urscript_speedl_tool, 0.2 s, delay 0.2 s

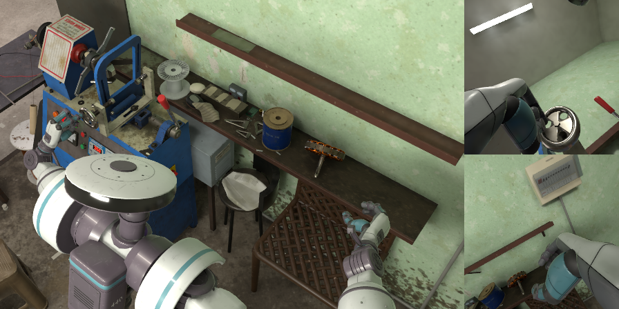R 377 1372 918, -31 50 81, 92 -4 38, 45, tips 22 25 153, 30 91 155, 6 91 154. L -591 1480 1441, 72 -18 67, 0 97 26, 0, tips 29 -52 101, 27 -53 151, 9 -54 93. Camera 1699, 0 77 64, 100 0 0

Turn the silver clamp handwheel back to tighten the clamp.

speedl(in_tool([-0.001, 0.000, -0.001, 0.00, 0.00, 0.00]), a=5) # right
rq_move(158) # right
set_thumb([0.000, 0.000, 0.000]) # right
set_index([0.000, 0.000, 0.000]) # right
set_middle([0.000, 0.000, 0.000]) # right
speedl(in_tool([0.155, 0.060, 0.006, 0.00, 0.00, 0.00]), a=5) # left
rq_move(255) # left
set_thumb([0.000, 0.000, 0.000]) # left
set_index([-0.002, -0.011, 0.004]) # left
set_middle([0.000, 0.000, 0.000]) # left
